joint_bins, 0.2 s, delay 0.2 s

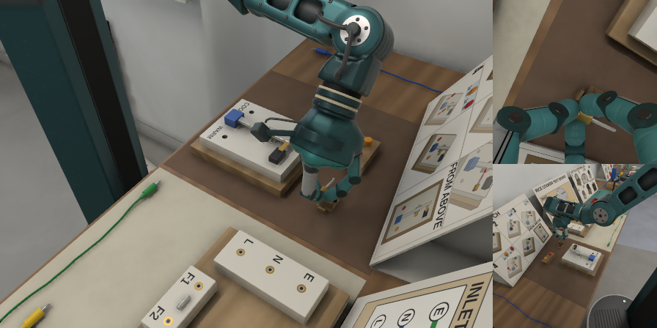R joints 37 31 54 -40 -82 -93, 419 -341 55, 0 0 -100, 50 87 0, 4, tips 0 -5 151, 12 7 152, -11 7 152. Torso joints 779. Base. Camera 373 -803 586, -10 69 -71, 99 11 -4

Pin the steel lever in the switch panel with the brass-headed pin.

129 103 175 128 112 113 0 128 128 128 128 128 128 128 128 128 128 128 128 128
